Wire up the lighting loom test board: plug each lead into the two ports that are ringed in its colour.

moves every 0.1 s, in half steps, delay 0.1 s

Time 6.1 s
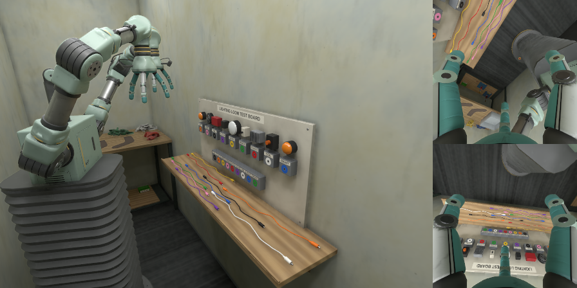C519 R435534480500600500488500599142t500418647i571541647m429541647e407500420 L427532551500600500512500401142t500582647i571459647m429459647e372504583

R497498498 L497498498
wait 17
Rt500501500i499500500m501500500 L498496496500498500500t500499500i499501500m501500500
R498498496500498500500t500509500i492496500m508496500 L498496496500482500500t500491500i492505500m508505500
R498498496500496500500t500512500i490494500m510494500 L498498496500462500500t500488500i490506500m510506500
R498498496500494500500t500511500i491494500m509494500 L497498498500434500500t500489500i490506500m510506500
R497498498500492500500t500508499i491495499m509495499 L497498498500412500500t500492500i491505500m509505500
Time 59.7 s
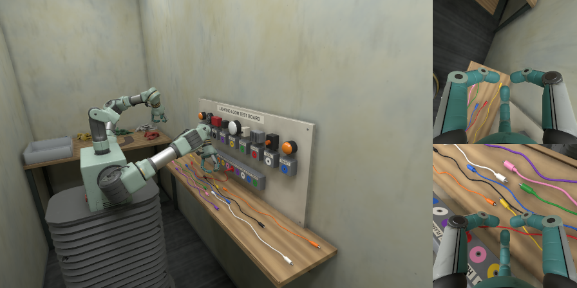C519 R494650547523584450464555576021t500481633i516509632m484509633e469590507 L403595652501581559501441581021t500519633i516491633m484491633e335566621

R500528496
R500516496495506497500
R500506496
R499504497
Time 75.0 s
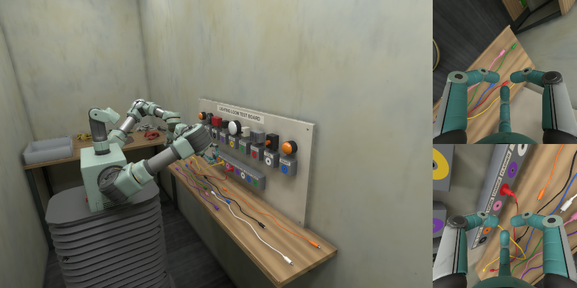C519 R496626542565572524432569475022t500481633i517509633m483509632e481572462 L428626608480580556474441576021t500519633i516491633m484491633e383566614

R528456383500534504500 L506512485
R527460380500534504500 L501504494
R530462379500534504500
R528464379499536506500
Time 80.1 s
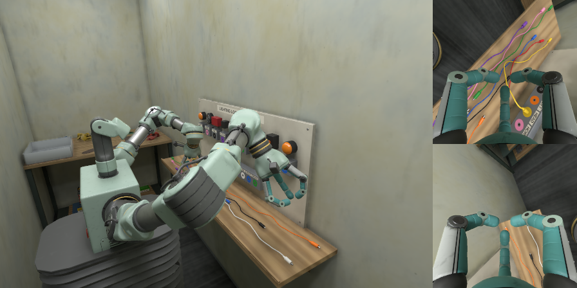C519 R552595386551581470430559541022t500481633i517509633m483509632e490565343 L462630548480581555473442576021t500519633i516491633m484491633e419568557

hold
hold
hold
hold
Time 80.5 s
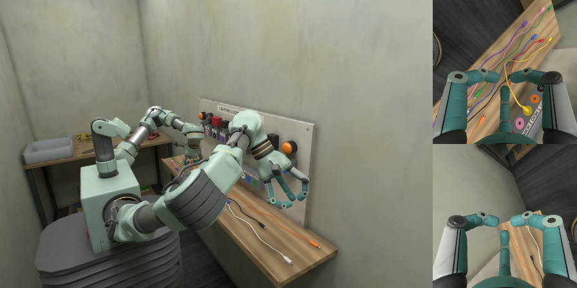C519 R553596385550581470430559541022t500481633i517509633m483509632e490565343 L463630547480581555473441576021t500519633i516491633m484491633e419568556

L497510501
L497526501
R498498499 L499554502
L499578502
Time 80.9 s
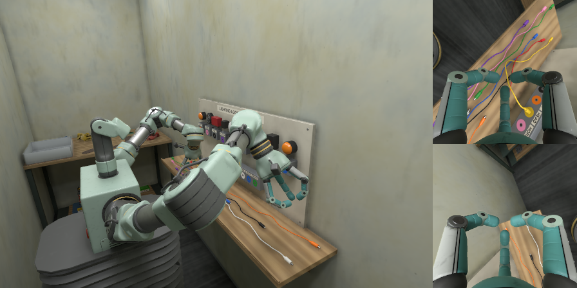C519 R552595385550581470430559541022t500481633i517509633m483509632e490565343 L463634547480581555473441576021t500519633i516491633m484491633e421571557

L499598502
L499606502501498498500
L503602504
L511590508
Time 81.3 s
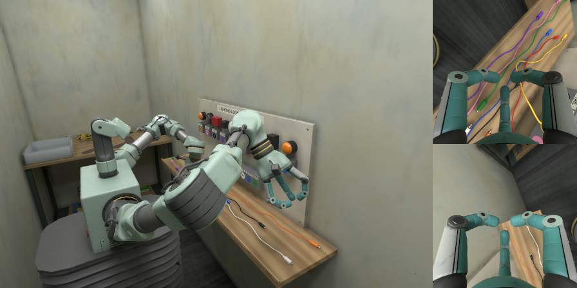C519 R553596385550581470430559541022t500481633i517509633m483509632e490565343 L463652548479581555472441576021t500519633i516491633m484491633e426584561

L526566514
L543544521
L558522527
L567510532
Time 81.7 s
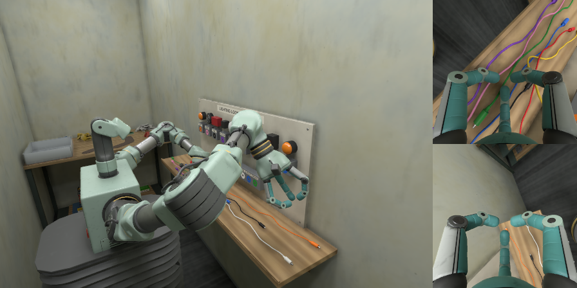C519 R552596385550581470430559541022t500481633i517509633m483509632e490565343 L470662551479581555472441576021t500519633i516491633m484491633e431591561

L567502532
L562498529
L545498522
L529498514
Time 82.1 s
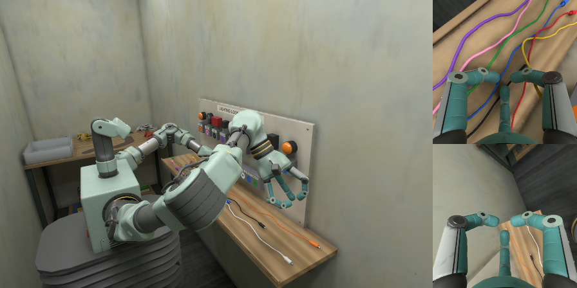C519 R553596385550581470430559541022t500481633i517509633m483509632e490565343 L482663556479581555472441576021t500519633i516491633m484491633e436593557

L514498508
L507498504
hold
hold
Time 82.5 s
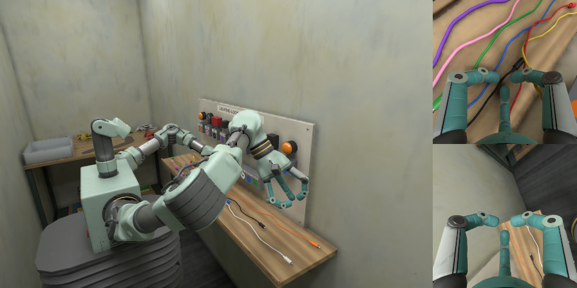C519 R552596385550581470430559541022t500481633i517509633m483509632e490565343 L484663557480581555472441576021t500519633i516491633m484491633e437593557

hold
L496494507
L493492517500502500500t500501500
L487490532500504500500
L483490539500506500500
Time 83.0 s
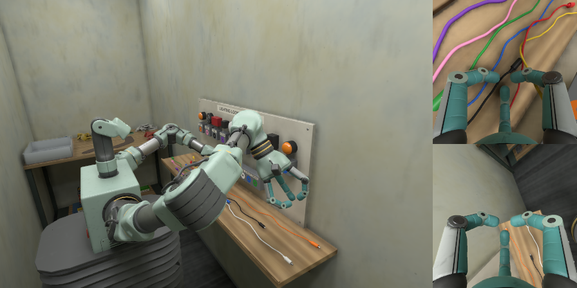C519 R553596385550581470430559541022t500481633i517509633m483509632e490565343 L483662559480581556473441576021t500519633i516491633m484491633e435592558

L483496539
L488504530
L491514520500502500500
L494518511t500499500
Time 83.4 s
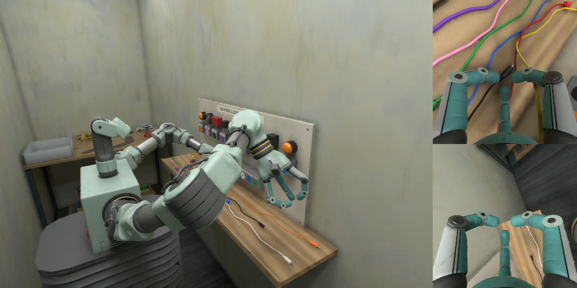C519 R552596385550581470430559541022t500481633i517509633m483509632e490565343 L481663565481581556474441576022t500520633i516491633m484491633e432593561

L497518505
L496512503
hold
Li500498501m499499500
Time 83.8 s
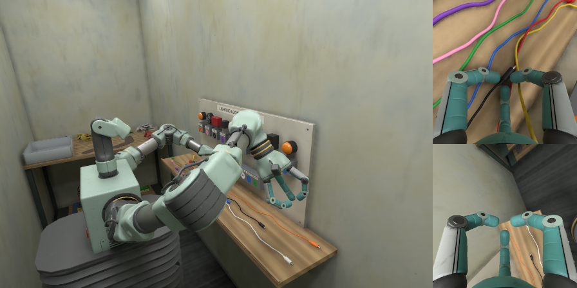C519 R552596385550581470430559541022t500481633i517509633m483509632e490565343 L481665565482581556475441577020t500519633i516492632m484492633e431594561

hold
Li501497501m499498500
hold
Lt500496500i497500501m503501501
L497506505t500495500m504501501
Lt500495500i496501501
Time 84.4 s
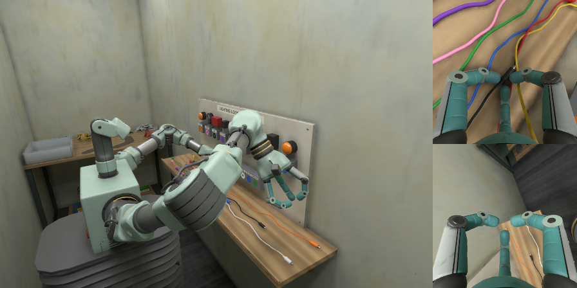C519 R552596385550581470430559541022t500481633i517509633m483509632e491565343 L481665565482581556474441577017t500516633i515493632m485492633e431594561

L496506507t500496500i496501500m505502500
Lt500496500i495501500m505502500
L494506506t500501500i495501500m505502500
L495508504m505503500
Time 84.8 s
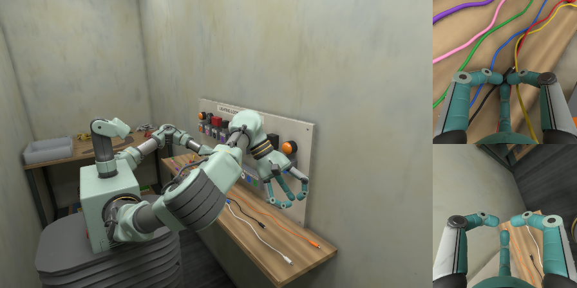C519 R552596385550581470430559541022t500481633i517509633m483509632e491565343 L481665566482581556474441577008t500513632i512494632m490495633e431594561

Li500499500m505503499
Lt500497499i496501498m504502497
L495508504t500495498i495501497m504501496
hold
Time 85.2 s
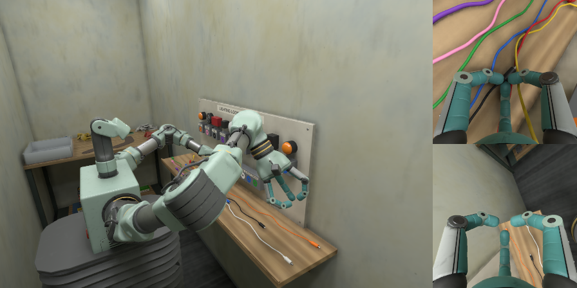C519 R552596385550581470430559541022t500481633i517509633m483509632e491565343 L481665566482581556475441577007t500514632i511495632m492496633e431595561

L496508503
L498506499
L504502489
L511498476
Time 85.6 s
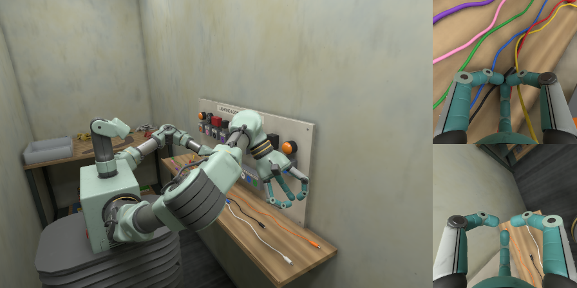C519 R552596385550581470430559541022t500481633i517509633m483509632e491565343 L481665565482581556475441577005t500511630i511496632m492496632e432595561

L516494463i494501497m505502496
L516488459
L515476460t500498500i493501496m507503496
L511466467t500497499i493502496m508503495
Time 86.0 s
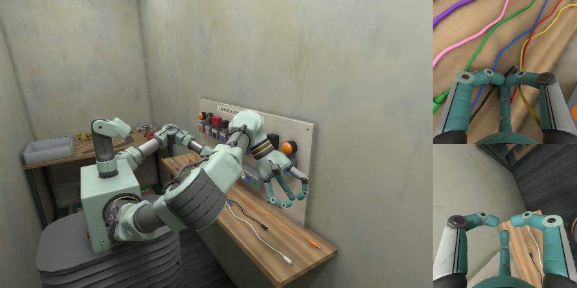C519 R553596385550581470430559541022t500481633i517509633m483509632e490565343 L485664559482581556475441577003t500509630i510497632m492497632e436593557

L508458477
L505456487i492502496
L502468492i492502495
L499482497t500498499
